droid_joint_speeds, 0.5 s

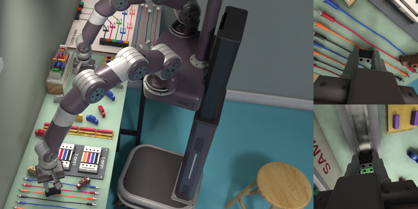R joints -27 56 31 66 0 26 105, 454 17 54, 0 0 -100, -98 -22 0, 29. L joints 55 69 16 63 0 32 -109, 340 585 44, 0 0 -100, -81 -58 0, 29. Torso joints 803. Base. Camera -127 1296 1378, 12 -69 -72, -95 -28 11

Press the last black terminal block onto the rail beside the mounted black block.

[0.00, 0.00, 0.00, 0.00, 0.00, 0.00, 0.00, 0.58, -0.02, -0.30, 0.05, 0.23, 0.00, 0.02, 0.00, 1.00, 0.000, 0.000, 0.000, 0.000]
